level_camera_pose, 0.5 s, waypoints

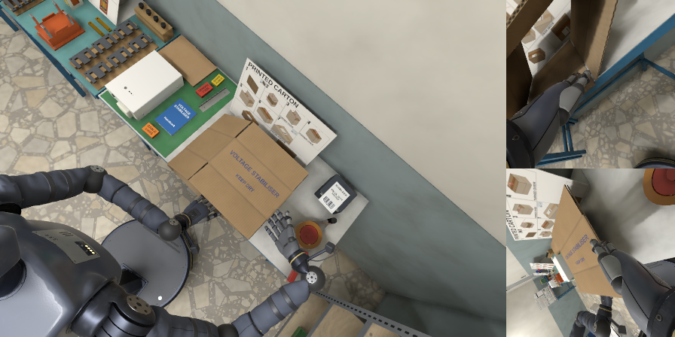R 168 896 91, -77 -16 62, 20 86 46, 30, tips 55 104 75, 28 145 95, 4 154 102, -18 145 97, -40 122 86. L -64 1131 121, 2 100 2, -73 3 -68, 30, tips 55 -104 74, 27 -143 97, 2 -154 101, -17 -144 99, -40 -123 85. Base. Camera 1969, 12 95 28, 99 -13 0
R542724273423484562520586546030t500500500i500500500m500500500r500500500l500500500 L484783280502600502427503432030t500500500i500500500m500500500r500500500l500500500 B500500500

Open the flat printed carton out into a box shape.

R525712288423482561517586547029t499500500i498498500m500499499l500502497 L483784280499600499426499433015m506512512r499496496l500499500
